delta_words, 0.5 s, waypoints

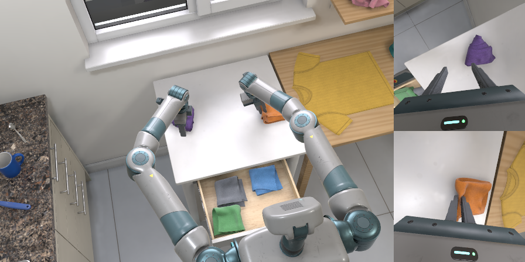R 170 1732 1163, 27 96 9, 95 -28 13, 11. L -191 1645 1041, -2 100 9, 6 -9 99, 75. Base. Camera 2536, -7 85 52, 100 8 0

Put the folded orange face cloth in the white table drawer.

R right 8 up 41 near 5 tipaway 0 close 4 L right 0 tipaway 0 B500500500
